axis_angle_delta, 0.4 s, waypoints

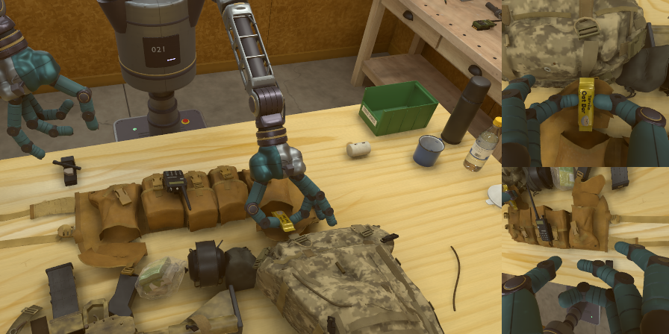R 817 -361 250, 28 31 -91, 0 -95 -33, 36, tips 0 -70 232, 37 78 235, 0 -6 220, -37 -34 165. L 1144 172 71, 62 3 -78, -2 -100 -5, 27, tips 0 31 207, 37 -123 233, 0 -25 212, -37 -124 232. Camera 1791 -217 1036, -65 27 -71, 31 95 7

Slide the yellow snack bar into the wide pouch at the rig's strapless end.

right position: 0.0 0.0 0.0; gripper: 3.6; thumb: 0.0 -0.1 0.0; index: 0.0 -0.1 -0.1; middle: 0.0 0.0 0.0; ring: 0.0 0.0 -0.1
left position: -0.1 0.1 0.0; rotation: 0.30 0.94 -0.16 0.1; gripper: 1.3; thumb: 0.0 -0.3 -0.1; index: 0.0 -0.4 -0.2; middle: 0.0 0.6 -0.2; ring: 0.0 -0.3 -0.1
